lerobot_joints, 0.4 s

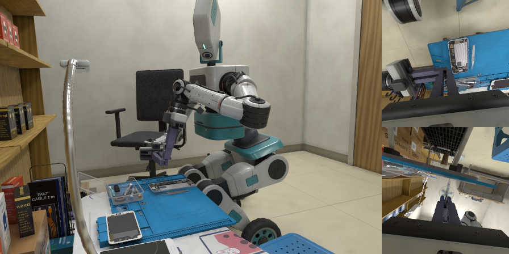R joints 28 0 -56 76 -70 36 -91, 393 269 80, 1 100 -1, -99 1 -10, 9. L joints 45 67 -41 138 69 -98 59, 380 272 104, 29 -1 -96, 1 100 -1, 9. Torso joints 20. Camera 631 1286 373, -32 -93 -16, -94 33 -3
{"right_j1.pos": 28.5, "right_j2.pos": 0.4, "right_j3.pos": -56.4, "right_j4.pos": 76.4, "right_j5.pos": -70.4, "right_j6.pos": 35.9, "right_j7.pos": -91.0, "right_grip.pos": 7, "left_j1.pos": 45.2, "left_j2.pos": 67.0, "left_j3.pos": -41.1, "left_j4.pos": 137.7, "left_j5.pos": 69.0, "left_j6.pos": -97.5, "left_j7.pos": 59.1, "left_grip.pos": 7, "t1.pos": 20.4}

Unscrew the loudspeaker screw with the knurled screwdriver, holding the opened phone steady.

{"right_j1.pos": 28.5, "right_j2.pos": 0.4, "right_j3.pos": -56.4, "right_j4.pos": 76.4, "right_j5.pos": -70.4, "right_j6.pos": 35.8, "right_j7.pos": -91.0, "right_grip.pos": 19, "left_j1.pos": 45.1, "left_j2.pos": 67.1, "left_j3.pos": -41.0, "left_j4.pos": 137.7, "left_j5.pos": 69.1, "left_j6.pos": -97.3, "left_j7.pos": 59.0, "left_grip.pos": 0, "t1.pos": 20.4}
